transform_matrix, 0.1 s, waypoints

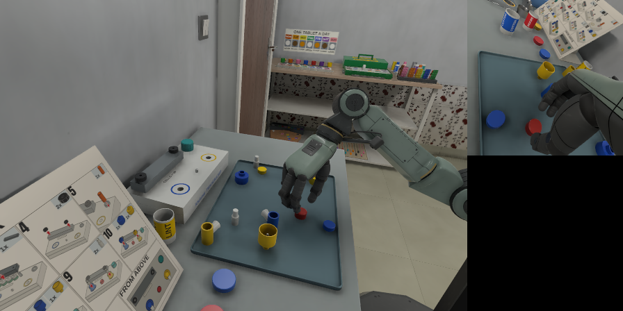R 465 -10 853, 0 0 -100, 77 64 0, 41, tips 20 26 148, 30 86 150, 8 86 150, -14 48 80. Base. Camera 581 572 1291, 10 -87 -49, -99 -13 4
matrix: -0.638 0.770 -0.002 0.465 0.770 0.638 0.000 -0.010 0.001 -0.001 -1.000 0.853; gripper: 0.041; thumb: 0.020 0.026 0.148; index: 0.030 0.086 0.150; middle: 0.008 0.086 0.150; ring: -0.014 0.048 0.080
base: 0.000 0.000 0.000

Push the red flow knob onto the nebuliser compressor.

matrix: -0.630 0.777 0.000 0.466 0.777 0.630 -0.001 -0.010 0.000 -0.001 -1.000 0.837; gripper: 0.038; thumb: 0.020 0.027 0.148; index: 0.030 0.085 0.150; middle: 0.008 0.085 0.149; ring: -0.014 0.048 0.079
